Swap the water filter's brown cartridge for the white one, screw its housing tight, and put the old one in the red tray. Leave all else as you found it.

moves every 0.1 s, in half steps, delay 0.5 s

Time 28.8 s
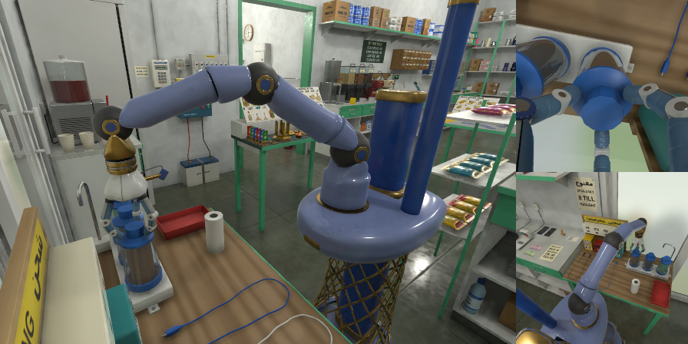C521 R424588386500600500504500400052t500466647i530517646m470517647e500507409

R500500502500608500500
R500500500500608500500
R500500500500606500500
R500498500500606500500
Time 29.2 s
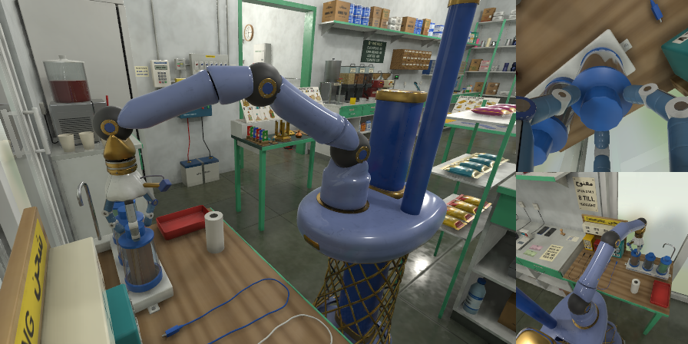C521 R424588385500600500430500429052t500466647i530517646m471517647e501508405

R500498500502608500500
R500500500502608500500
R500500500500606500500
R502500502500606500500
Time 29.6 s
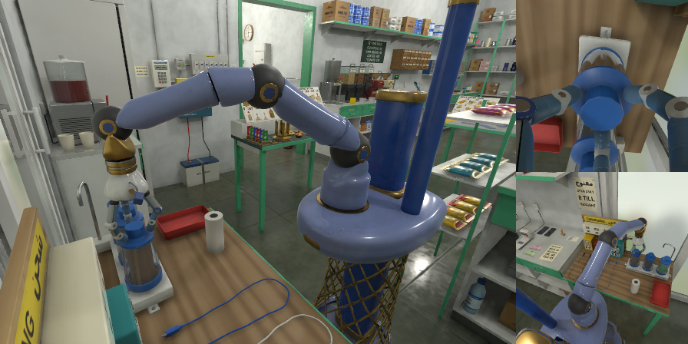C521 R424588385500600500400500503052t500466647i530517646m471517647e502509402

R502500500502608500500
R500500500502608500500
R500498500502606502500
R500500500502606502500
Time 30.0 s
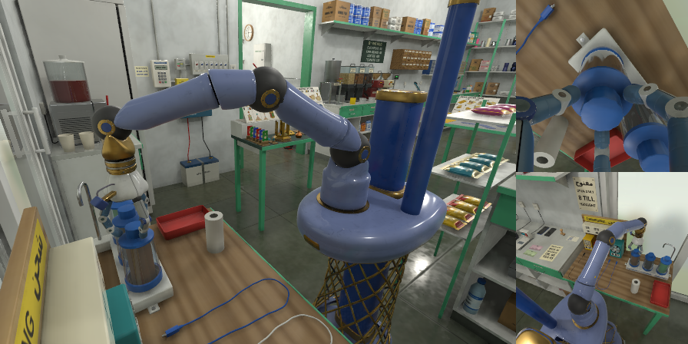C521 R424588385500600500433500574052t500466647i530517646m471517647e503510398

R500500500500608500500
R500500500500608500500
R500498500502604500500e505514479
R500500500502594500500
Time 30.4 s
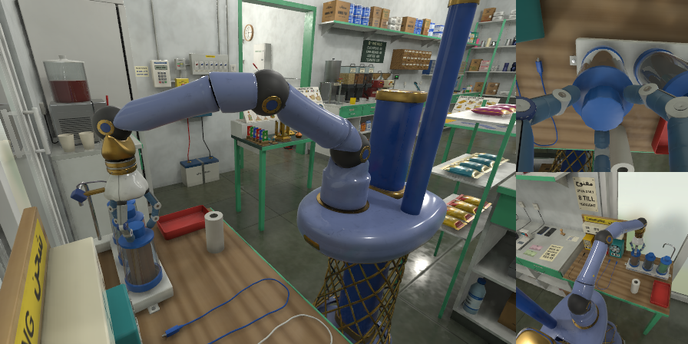C521 R424588386500600500508500600052t500466647i530517646m471517647e504511395

R500500500500576500500t500503500i498499500m502499500
R500500500500552500500t500509500i493496500m507496500
R500498500500526500500t500512500i490495500m510494500
R500500500500506500500t500512500i490495500m510494500
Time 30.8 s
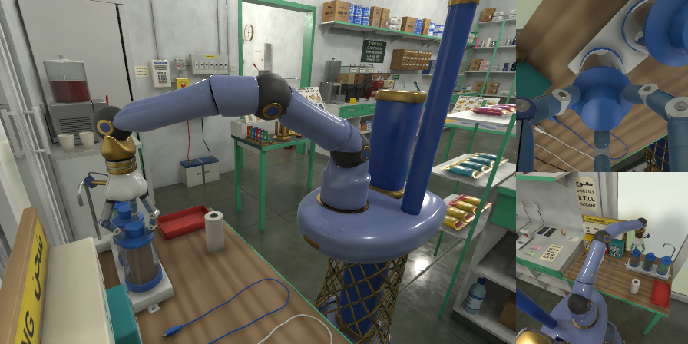C521 R424588386500600500578500562052t500466647i530517646m471517647e505514391

R500500500500488500500t500506497i493496497m506496497
R502500500500460500500t500518490i478487487m522487487
R502500500500432500500t500530483i465479475m535480475
R500498500500412500500t500526486i470481480m532484480
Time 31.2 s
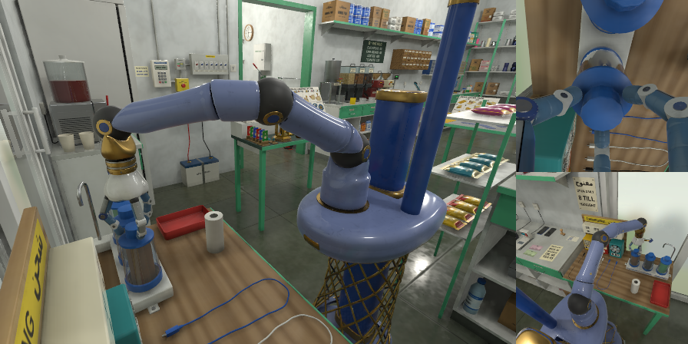C521 R424588386500600500598500518043t500471647i526515646m474515647e505515389

R500498500500400500500t500525488i472482482m530485482
R500498500498396500500t500528486i468479479m534483478
R502498502498396500500t500530483i465477474m537481474
R500498502500396500500t500531482i464476472m538480472
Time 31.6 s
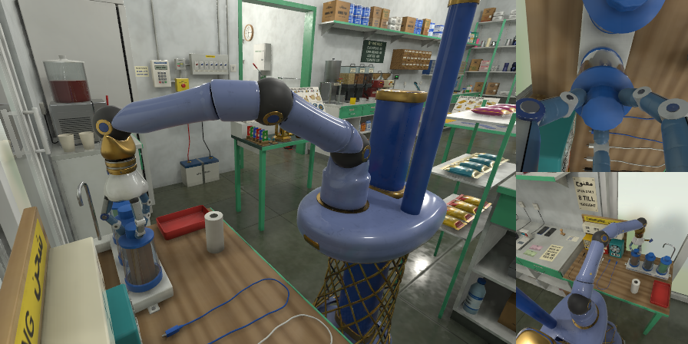C521 R424588386500600500593500536037t500474646i523514646m477512646e505514390

R500498500500396500500
R500496500498396500500
R500496502498398500500e496494512
R500498500500396500500
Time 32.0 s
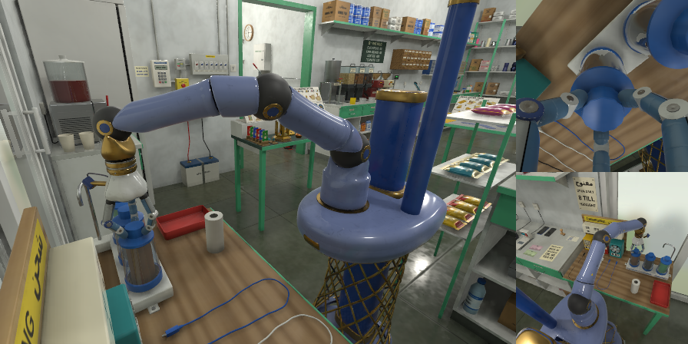C521 R424588385500600500544500590036t500475646i523514646m477512646e504512394

R500498500500396500500
R498496500498398498500
R498496500498396498500
R498498500498396500500i465476473m539481472
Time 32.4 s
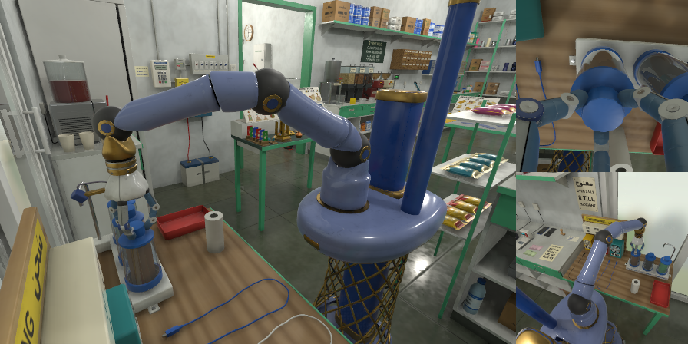C521 R424588386500600500468500595036t500475646i523514646m477512646e503510397

R500498500498396500500
R500496500498396500500
R498496498498396500500
R500498498500396500500
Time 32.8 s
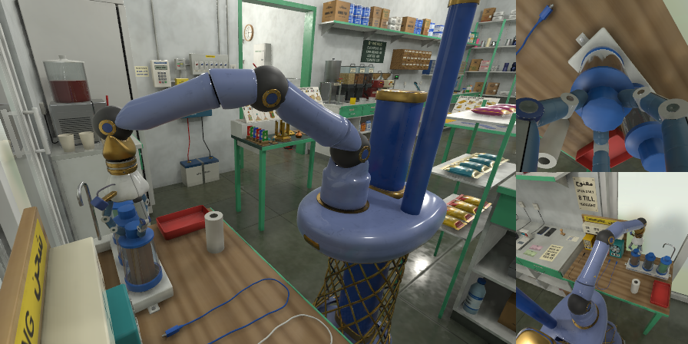C521 R424588386500600500410500544036t500475646i522514645m477512646e502509400

R500498498500396500500
R500498498498396498500
R500498498498398498500
R500498498500396498500i465475473m539482472
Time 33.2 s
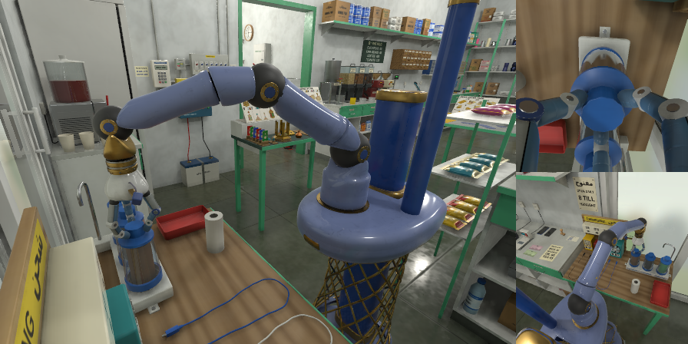C521 R424588386500600500405500468036t500474646i523514645m477512646e501507405

R500498498500396500500
R502498498498396500500
R502496498498398500500
R502496498500396498500
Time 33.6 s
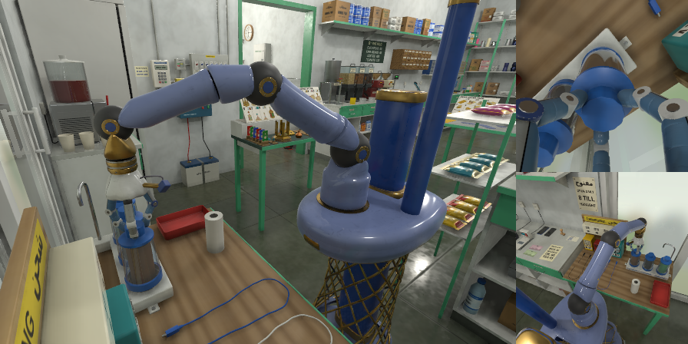C521 R424588386500600500456500410036t500475646i523514645m477512646e500507409

R502494498500396500500
R502494498498398500500
R502492500500396500500
R502492500500396500500i463477472m537481473
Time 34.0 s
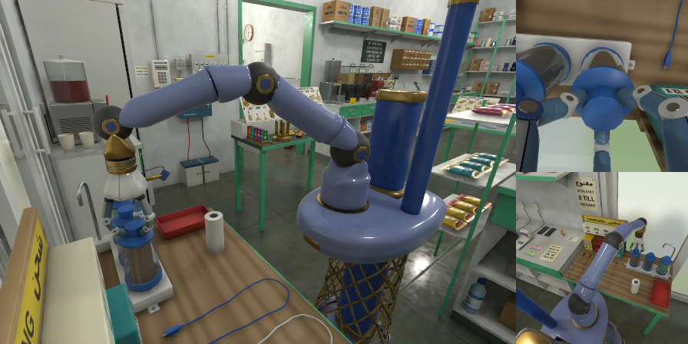C521 R424588386500600500533500405036t500474646i524513645m478513645e499507413

R502490500498400500500
R502488500498418500500e499498508
R502490500500442500500
R502498500500470500500
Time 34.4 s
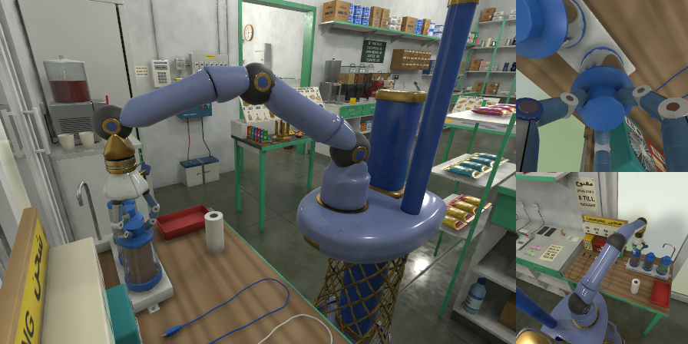C521 R424588386500600500590500456036t500474646i524513646m478513645e497508416

R500500502
Rt500527485i461483475m533480476
R500498500500500500500t500522489i461491478m530479479
Rt500515494i462500484m524477484
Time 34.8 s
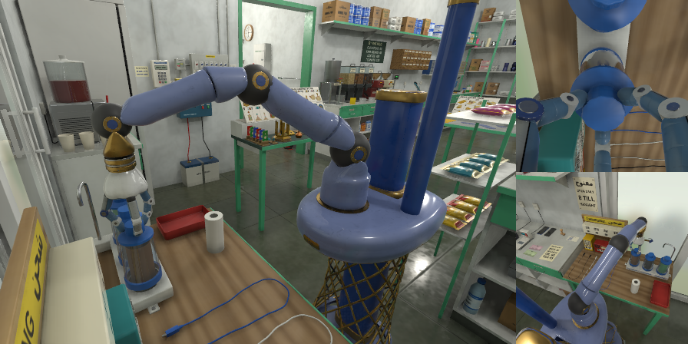C521 R424586385500600500598500521036t500475645i526511646m479514645e497508418

R500496500i462501483m524476483
R502486500500504500500i462501483
R502472500500508500500t500517491i463497481m533479478
R500450500500514500500t500515492i468495484m536484479
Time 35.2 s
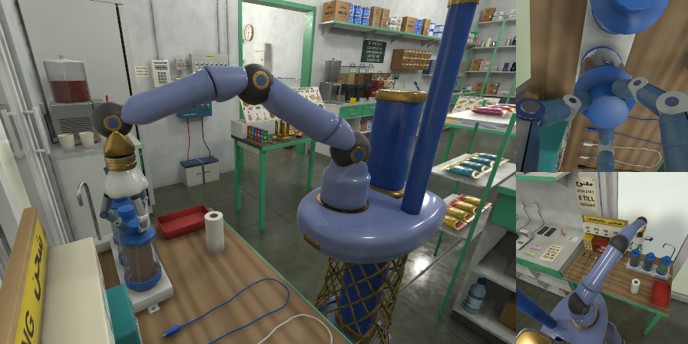C521 R424586386500600500596500529035t500480643i529502644m481519645e496508419

R500430500500520500500t500516492i470491483m541486476
R500412500500524500500t500518491i467488480m545484472
R500398500502526500500t500521489i464486476m548483467
R500394500502524498500t500522488i462485473
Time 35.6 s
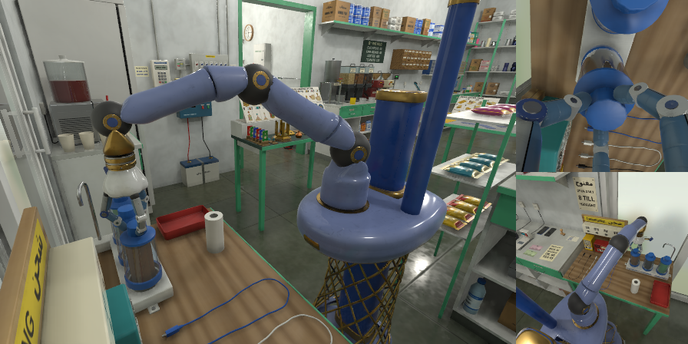C521 R424584386500600500596500528035t500480644i522511645m471511647e497507419

R503398505500522498500t500521488m547484469
R510410526500520500500t500520489
R519426551500518500500
R526468574500518498500
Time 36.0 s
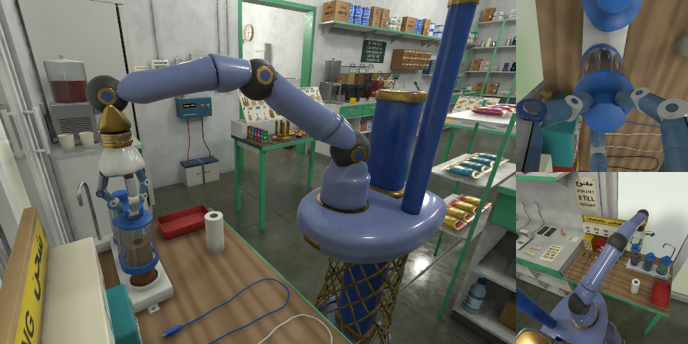C521 R424568386500600500599500513034t500481644i521512645m470511647e499504417

R530510587500516498500t500519490i461485473m548484468
R534538588500514500500
R532552584500514500500
R530562575500514500500t499518491i460485472m548485468
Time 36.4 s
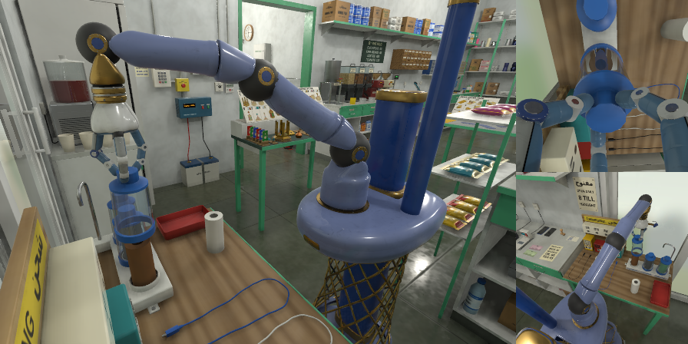C521 R425547389499600500600501496034t500481644i521512645m470512647e501502418

R524572568500514498500
R522580558500514498500t499517491m549485467
R518586545502514500500t499516491i461486473m549485467
R513594532502514500500
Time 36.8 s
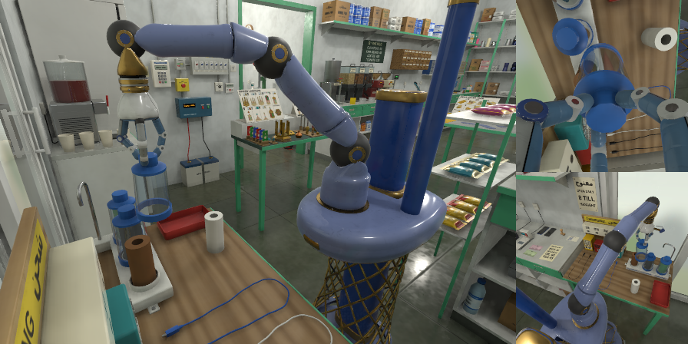C521 R432551407500600500599500484034t500481644i521512645m470512647e512489430

R509596523500512500500t499516492i461487474m549485467
R504588513500510500500
R501574504500510502500t499515493i460488474
R502556500
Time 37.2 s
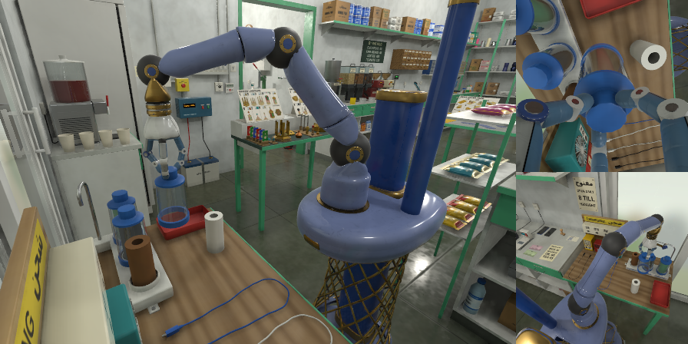C521 R437568421500600500596500474034t500481644i522512645m471513647e515486435

R502540500500504500500t499514493i458490473m547483466
R500528500t499514493
R500522500t499514493i458491473
R502512500t499513494
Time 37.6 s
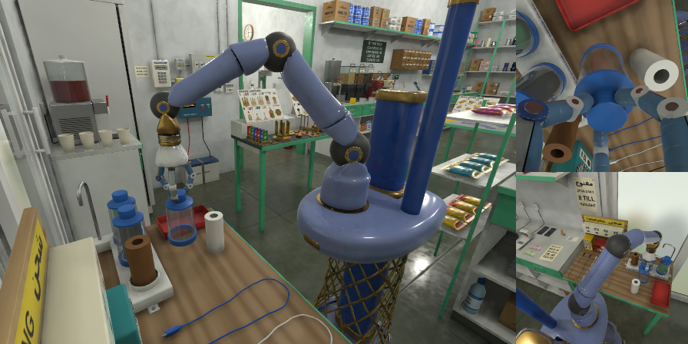C521 R439588426501600500594499465034t500481644i523511645m473515647e510490437

Rt499513494
R500506498t499513494m547484467
Rt499512494i457492473
R500498500t499512495
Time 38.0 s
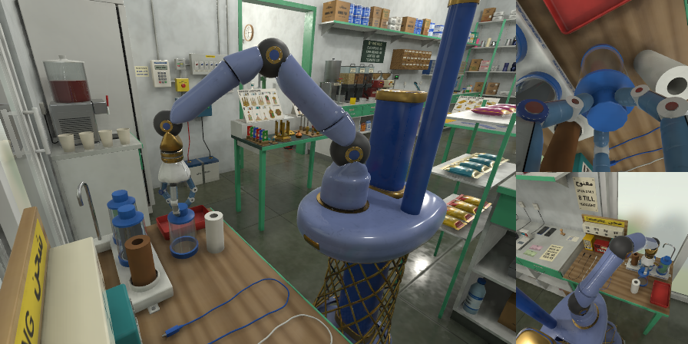C521 R439597426500600500593500463034t500481644i523511645m473515647e507493437

Rt499512494m547484466
Rt499512495
Rt499512494
R500500500t499510496i461488476m543485472
R500504498t500504498i482496493m520492492
